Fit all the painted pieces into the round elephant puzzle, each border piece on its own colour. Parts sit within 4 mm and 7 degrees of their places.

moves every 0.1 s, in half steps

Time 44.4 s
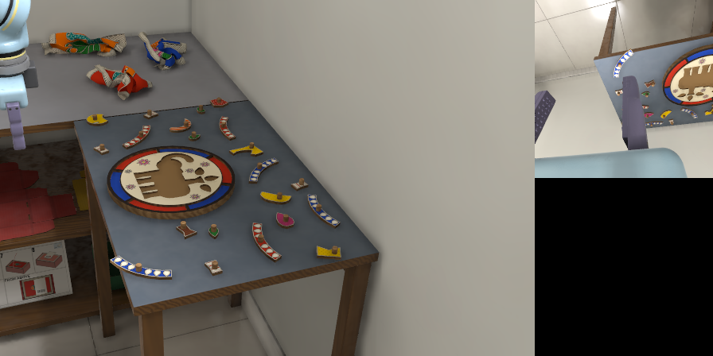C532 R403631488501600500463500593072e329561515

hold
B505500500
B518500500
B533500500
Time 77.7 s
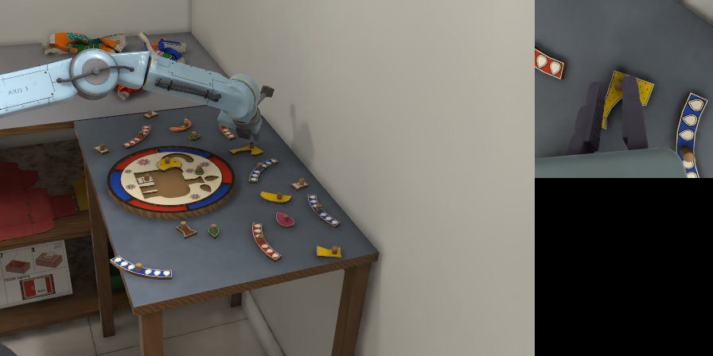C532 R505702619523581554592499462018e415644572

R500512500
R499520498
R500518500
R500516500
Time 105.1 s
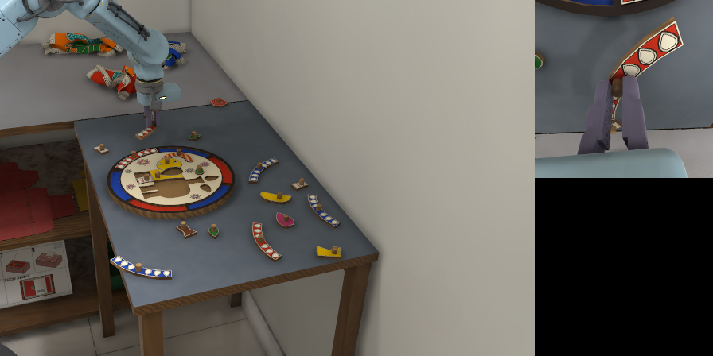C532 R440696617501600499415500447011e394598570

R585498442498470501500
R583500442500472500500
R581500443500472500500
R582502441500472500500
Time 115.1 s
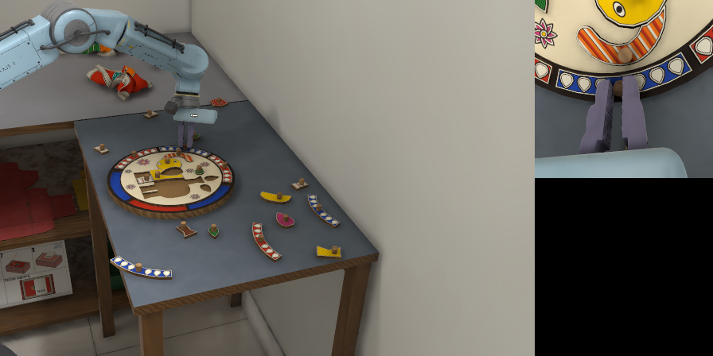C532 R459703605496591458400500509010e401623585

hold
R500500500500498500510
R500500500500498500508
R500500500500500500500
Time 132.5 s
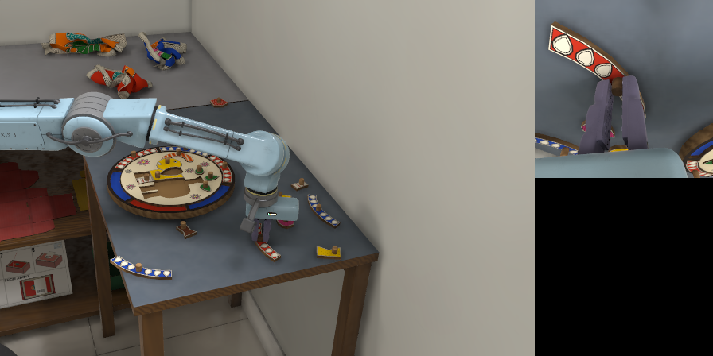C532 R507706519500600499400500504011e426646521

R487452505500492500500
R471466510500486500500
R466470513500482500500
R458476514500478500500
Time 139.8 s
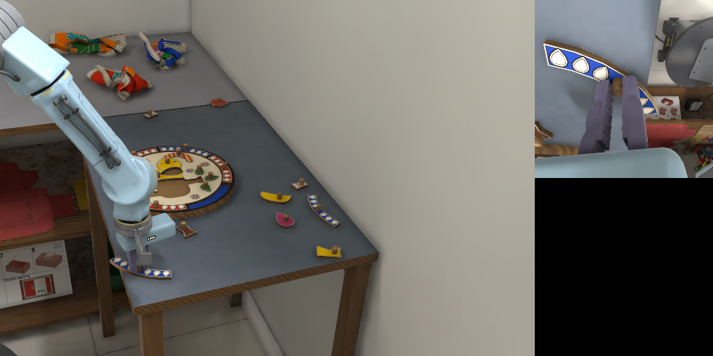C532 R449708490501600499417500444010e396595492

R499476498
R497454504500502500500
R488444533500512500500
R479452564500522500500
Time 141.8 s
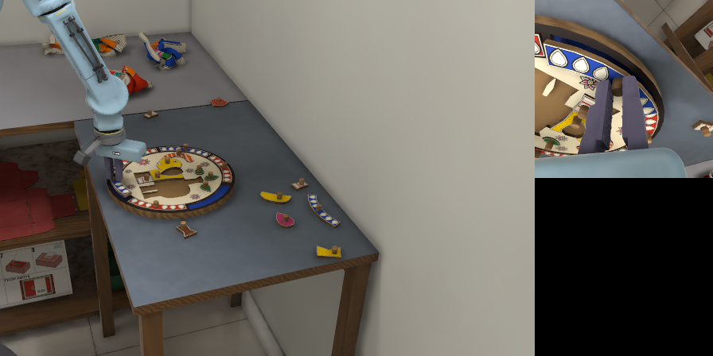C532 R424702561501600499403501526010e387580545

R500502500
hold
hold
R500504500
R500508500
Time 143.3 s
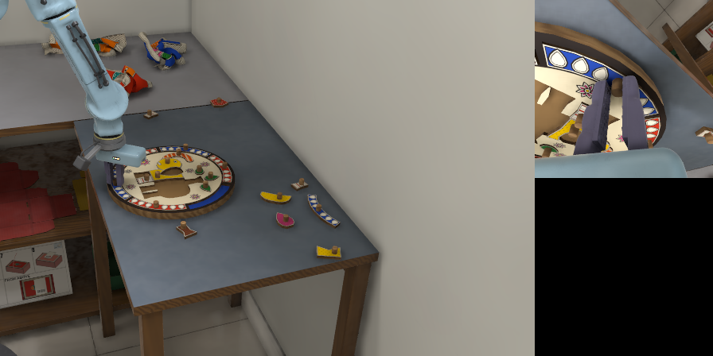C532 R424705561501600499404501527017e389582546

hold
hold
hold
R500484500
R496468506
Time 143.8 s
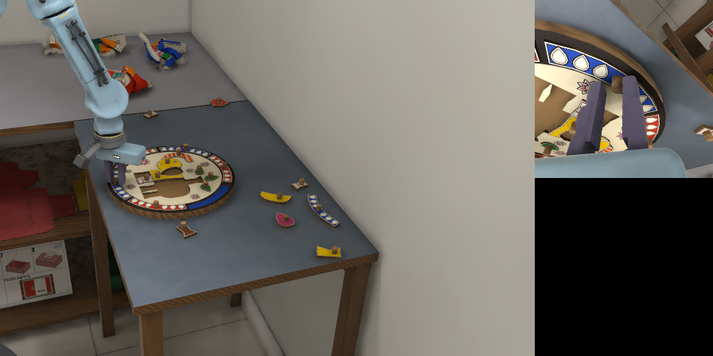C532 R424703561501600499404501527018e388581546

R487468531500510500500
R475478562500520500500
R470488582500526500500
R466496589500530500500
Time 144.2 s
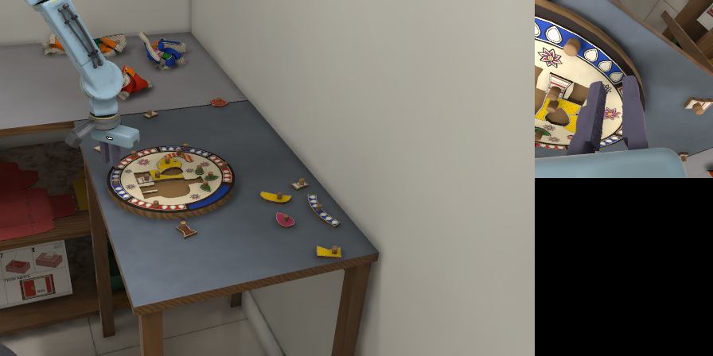C532 R419698575501600500409501541018e382578552

R465500591500532500500
R466502593500530500500
R467500590500530500500
R470502582500528500500
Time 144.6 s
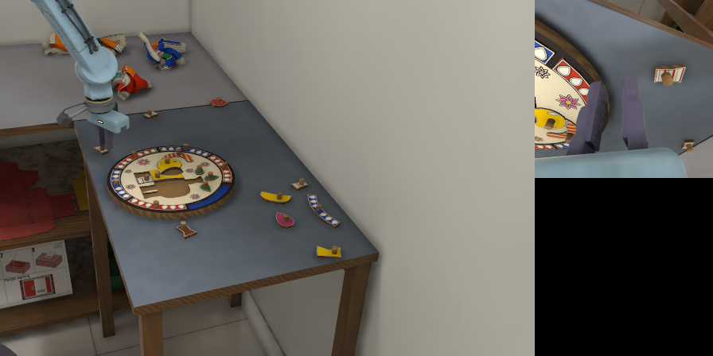C532 R412699595501600500421501561018e375580566

R472506573500524500500
R477512561500520500500e480518548
R484518544501514502500e489518539
R490522525501508502500e500518527
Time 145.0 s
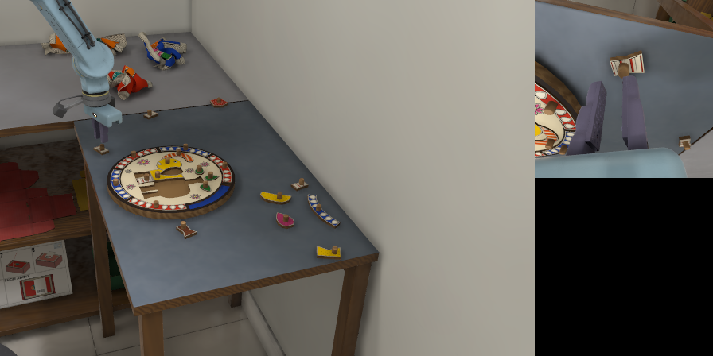C532 R407702607500600500430500571018e371583577

R497516513500504500500e503512514
R499508503
hold
hold
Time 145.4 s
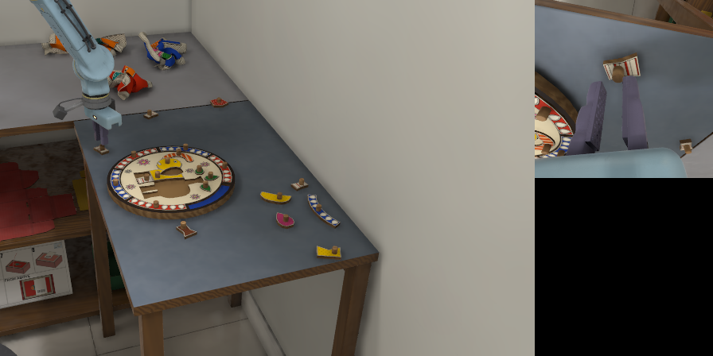C532 R407703608500600500431500572018e371585579

R500500500
hold
R500502500
R498516501
R498528501
R500524500
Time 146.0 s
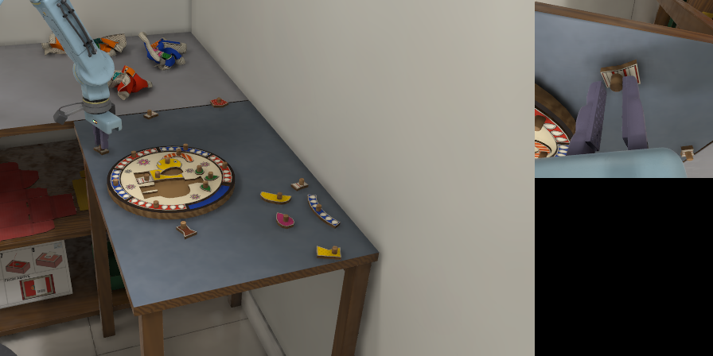C532 R407707608500600499430500572018e373587580

R500514500
hold
hold
R500500500500500500482
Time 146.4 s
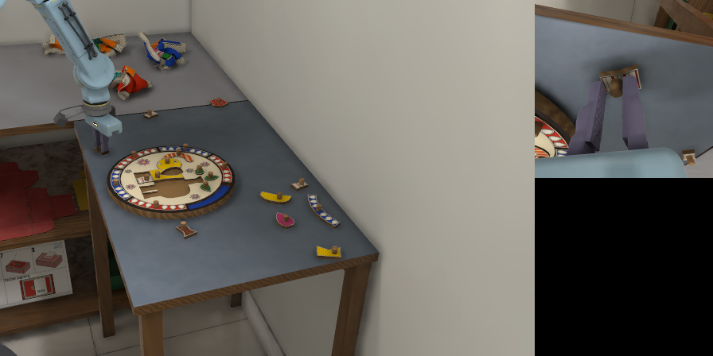C532 R407708608500600500431500572017e374588581

hold
hold
hold
hold
hold
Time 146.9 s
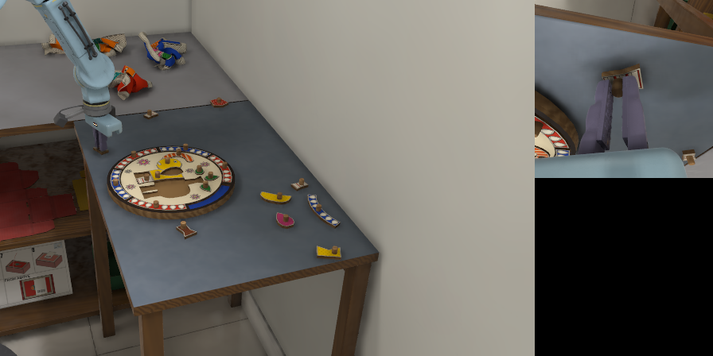C532 R407708608500600499431500572011e374588581

R500476500
R503454496500498500500
R514444479500488500500
R529450461501476502500
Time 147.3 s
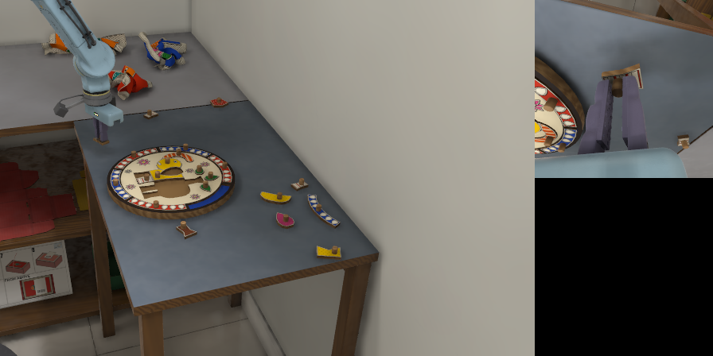C532 R409699605500600500426500567010e371583576

R538468447501468502500
R541490444500464500500
R545500442500462500500
R544500440500464500500
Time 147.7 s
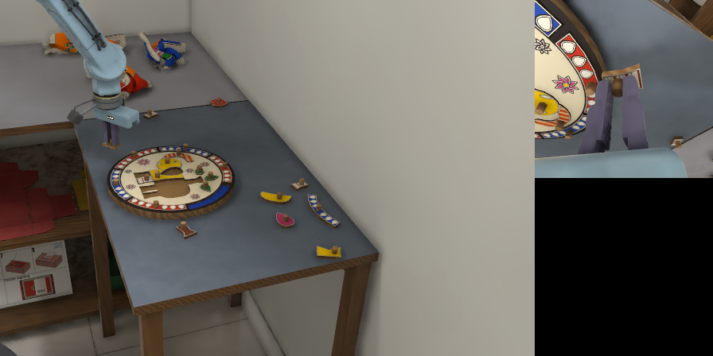C532 R418696592500600500411500545010e377581565

R542500441500466500500
R543500443500466500500
R545500442500464500500
R543500443500464500500
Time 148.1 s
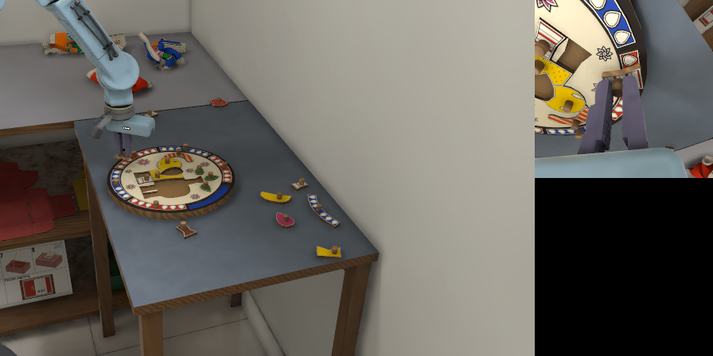C532 R427696579500600499402500520010e384581555

R543500443502464499500
R544500440502464499500
R542500441500464500500
R543500443500464500500
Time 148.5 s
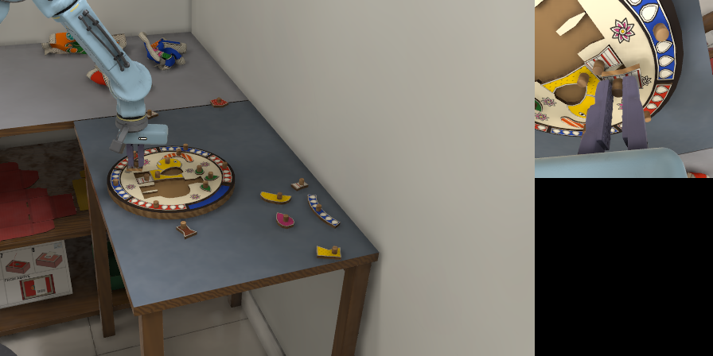C532 R436696566500600499400500492010e390583544

R544500444500466500500
R541502444500466500500
R536506451499470498500
R529512461499476498500
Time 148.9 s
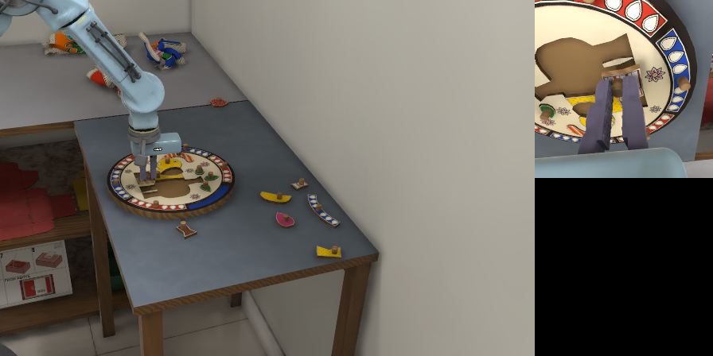C532 R445697555501600499405500469010e394585535

R520520477500484500500
R511528486500492500500
R504524496500496500500
R502510499
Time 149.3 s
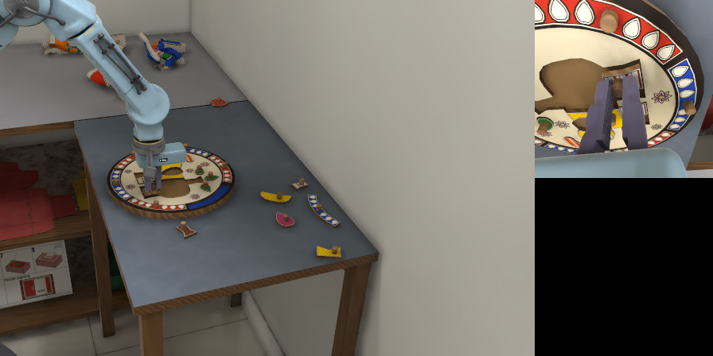C532 R447702552500600499407500463010e398589532

R500502500
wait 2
R498504501
R498508501
R498512501
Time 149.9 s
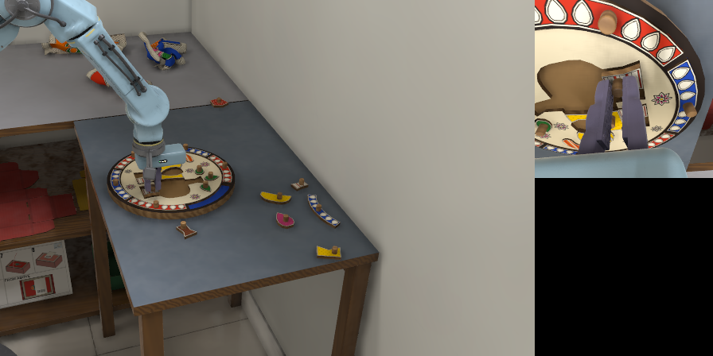C532 R447703552500600499407500463010e399589532

R500512500
R500510500
hold
R498502501
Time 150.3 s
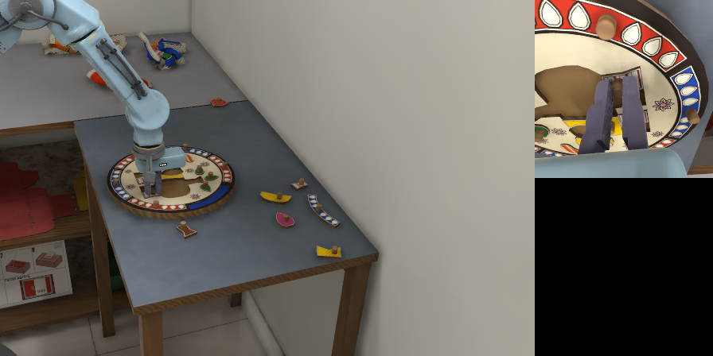C532 R447705552501600499407500463011e400590533

hold
hold
R500502500500500500510
R500502500500500500507
hold
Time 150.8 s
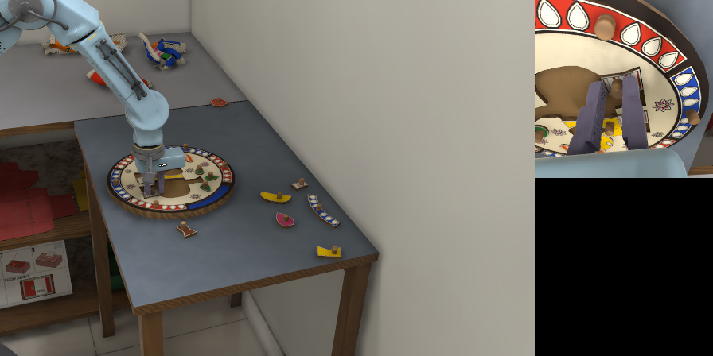C532 R447705553501600499407500463018e400591533

hold
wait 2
R499480498
R502464495500502500500
R522466469500514500500
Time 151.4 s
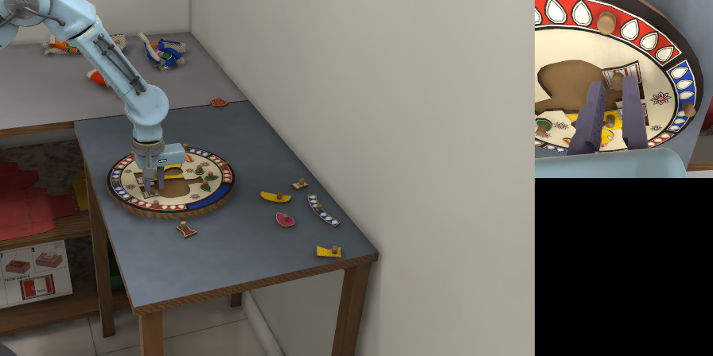C532 R447701552501600499407500464018e398588532

R547482438500526500500
R560492423500532500500
R560498423500532500500
R556506429500530500500
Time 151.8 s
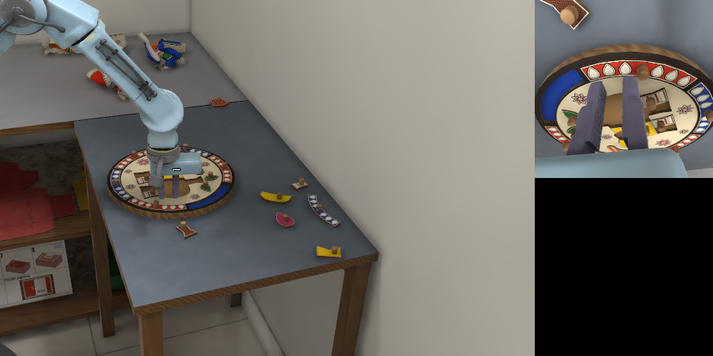C532 R458699537500600499401500485018e401591525

R546512441500526500500
R533518459500518500500
R520524472499510498500
R509518487499504498500
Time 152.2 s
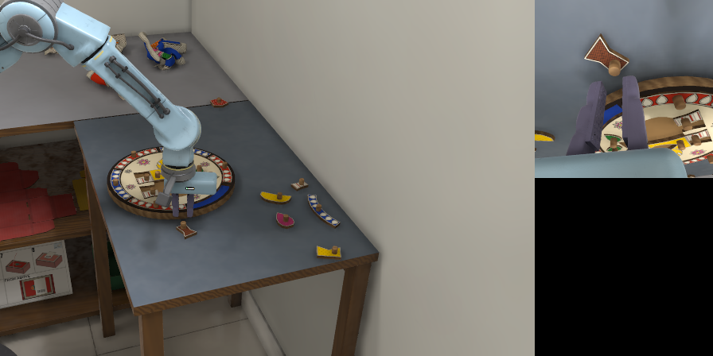C532 R466702527500600499400500499018e405597520

R503508496500502500500
hold
hold
R501514502
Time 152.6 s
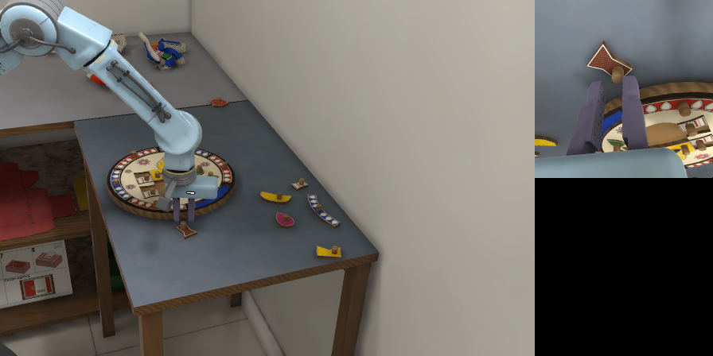C532 R466703527500600499400500500018e406598520

R501528502
R501528502
R500514500
R500504500
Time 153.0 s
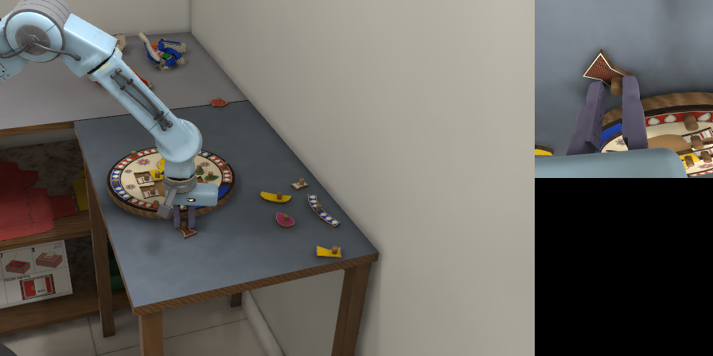C532 R466708527500600499400500500018e408600520

hold
R500500500500500500482
hold
hold
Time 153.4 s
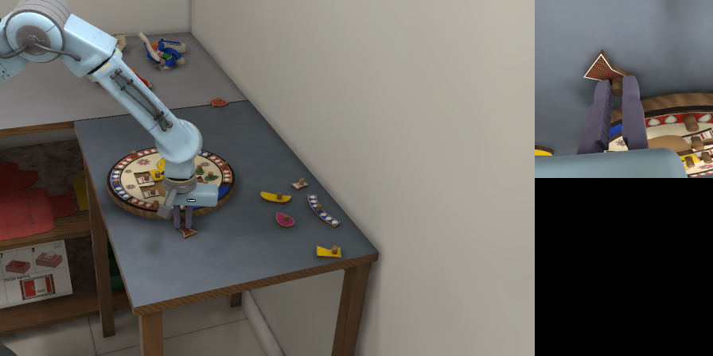C532 R466708527500600499400500500011e408600520

hold
hold
hold
R500476500
R500452504500498500500
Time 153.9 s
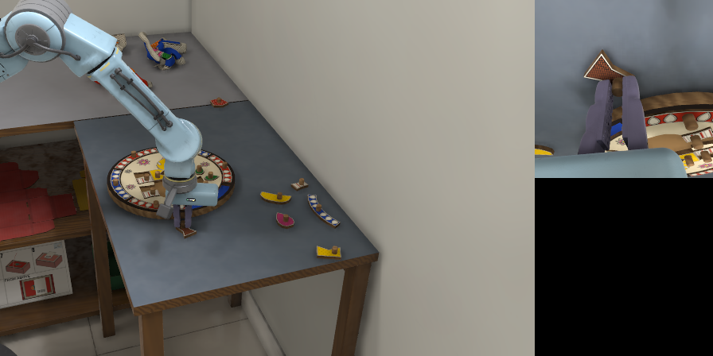C532 R466706527500600499400500500010e407599520

R499442516500486500500
R502452530499472503500e483478515
R501472538499464503500
R501490542500462500500
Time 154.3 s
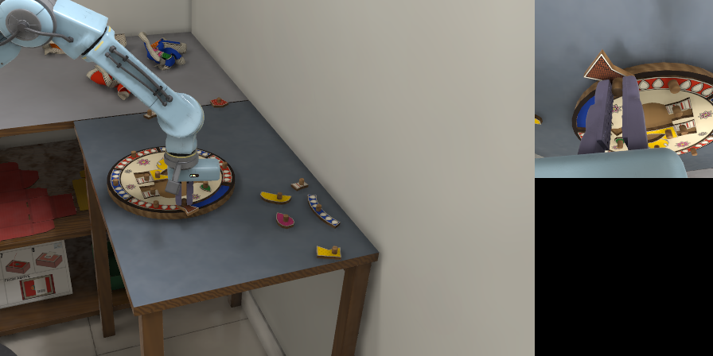C532 R466696533500600499402499482010e404595523

R501500542502462499500
R501500542500462500500
R501500542500462500500
R501500542500462500500
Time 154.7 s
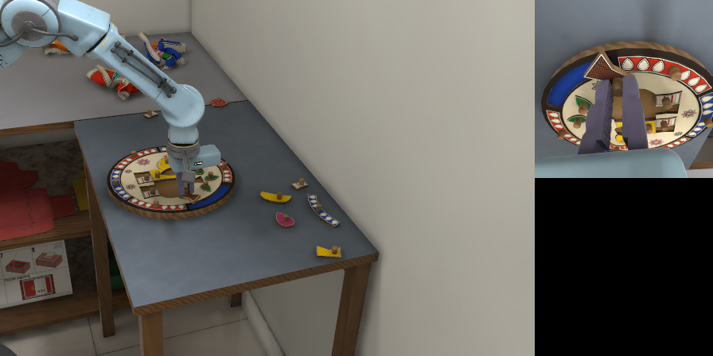C532 R467696542500600499411500454010e404595525

R501500542500462500500
R501502542500462500500
R502502544500462500500
R503500541500462500500
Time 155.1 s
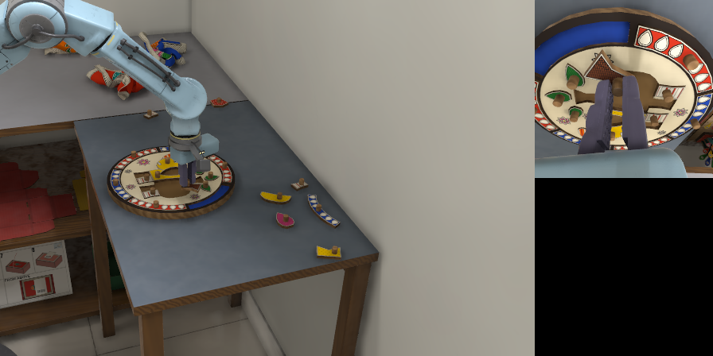C532 R467696551500600498428499431010e406597528

R502498544502462499500
R503500541500462500500
R503500541500462500500
R503502541500464500500
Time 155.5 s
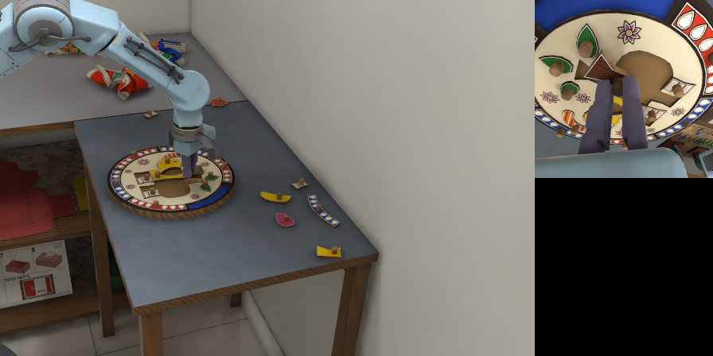C532 R467696560501600499451499413010e407599530

R501504538500468500500
R500510531500472500500
R502522521500482500500
R501530511500490500500
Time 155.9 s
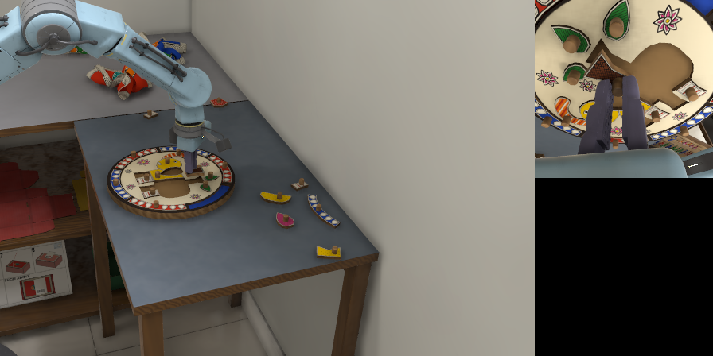C532 R468699567501600499469499405010e409602533

R502522504
R500510500
hold
hold
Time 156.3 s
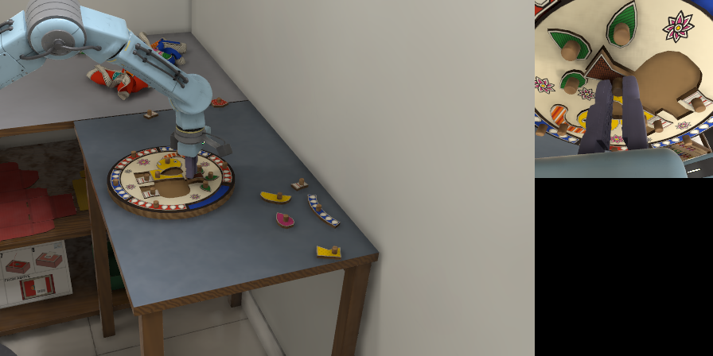C532 R468702568501600499471499404010e411604534

R500500500
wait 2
R500504500
R498508501
R498510501
R500512500
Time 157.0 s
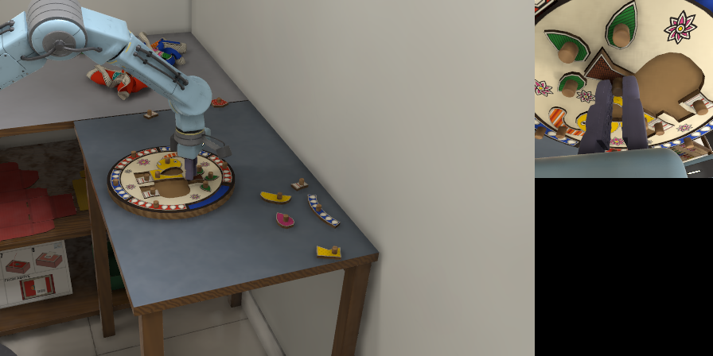C532 R468703568501600499471499404010e411605534

R502510499
R500506500
hold
hold
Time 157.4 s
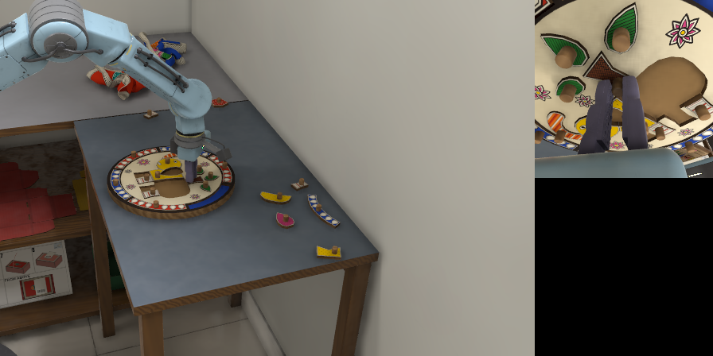C532 R468705568501600499471499404010e411605534

hold
R500502500500500500510
R500502500500500500507
hold
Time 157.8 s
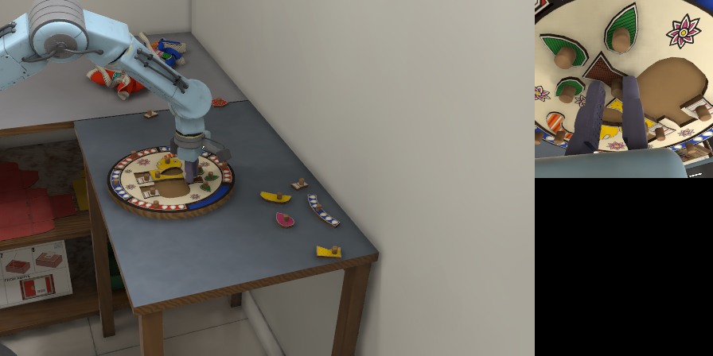C532 R468705568501600499471499404018e411606534

hold
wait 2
R501480497
R505462493499500498500
R534460474496500488500
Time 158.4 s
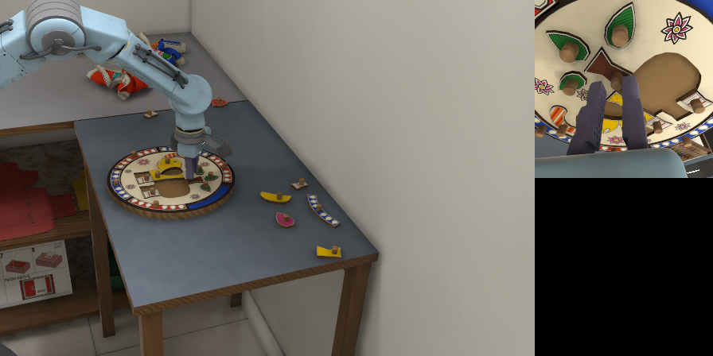C532 R468701567502600499471499404018e410603533

R564472454493498477500
R585486437492498471500
R590496434493498468500
R594502433492498466500
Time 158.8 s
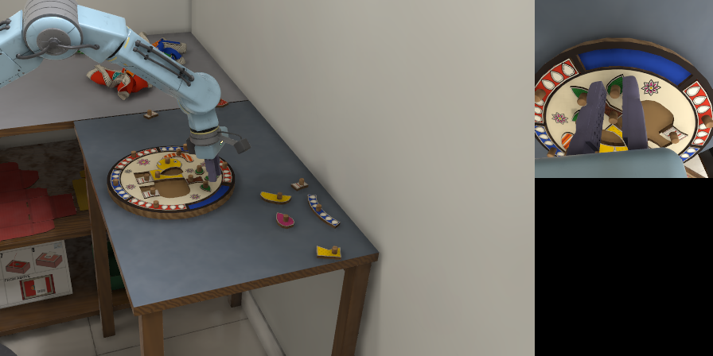C532 R485697555521597493472500404018e410604531

R594502433489498465500
R592500433489498465500
R594500433491498464500
R593502431492498466500
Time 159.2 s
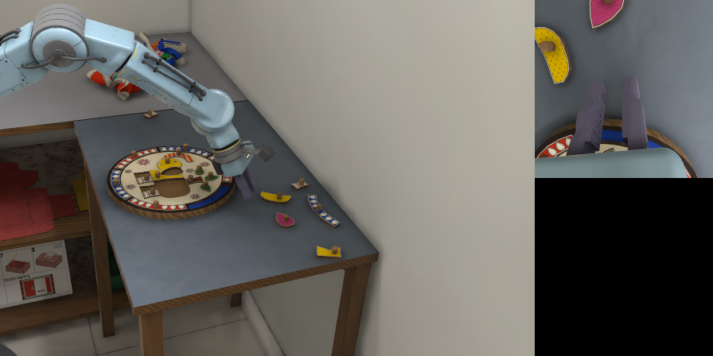C532 R505697540545588487473499404018e414610529

R594502433492498466500
R592502433492498466500
R594502433491498464500
R590502434490498467500
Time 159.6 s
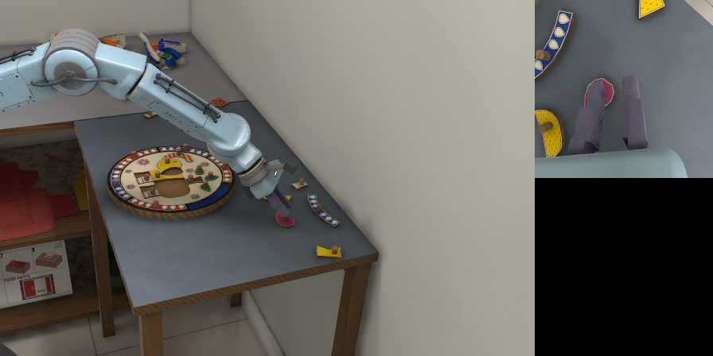C532 R525697526566573482474500403018e420621528

R587502438490498467500
R577506443494498470500
R564510454495498476500
R549516464495498482500
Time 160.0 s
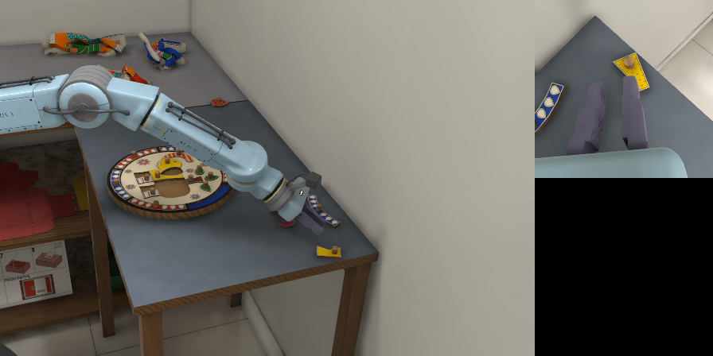C532 R541698514580557480475500403018e425638526

R533518477495498487500
R517514489
R505508497501500497500
hold
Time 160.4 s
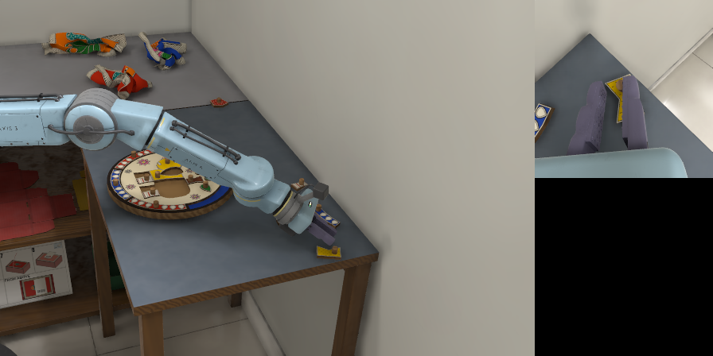C532 R545700511583552479476500403018e427646525

hold
hold
R509504500
R516510496
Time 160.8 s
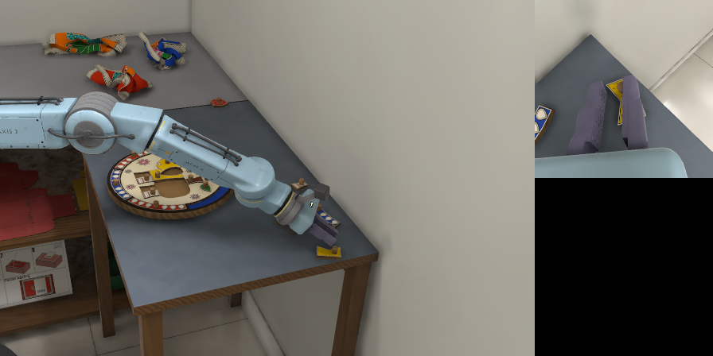C532 R547701511583552480476500403018e427648524

R512520494
R504524498
R500520500
R500514500
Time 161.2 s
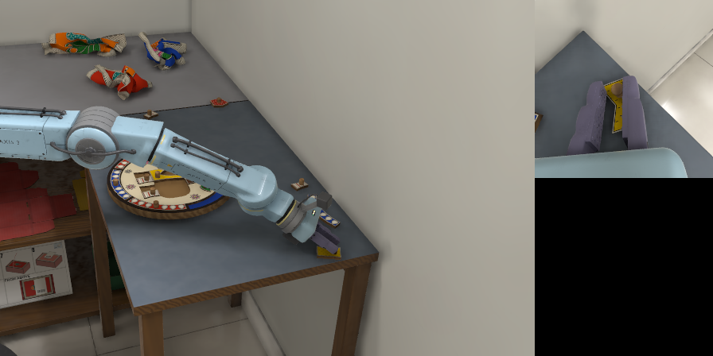C532 R548705510583552480476500403018e427655523

hold
hold
hold
R500500500500500500482
hold
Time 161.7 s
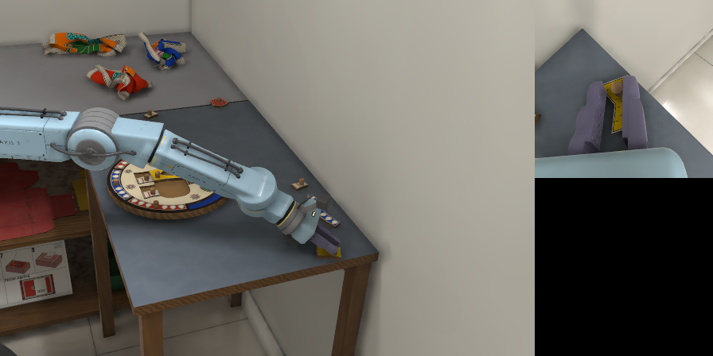C532 R548706510583552480476500403017e427656523

hold
hold
hold
hold
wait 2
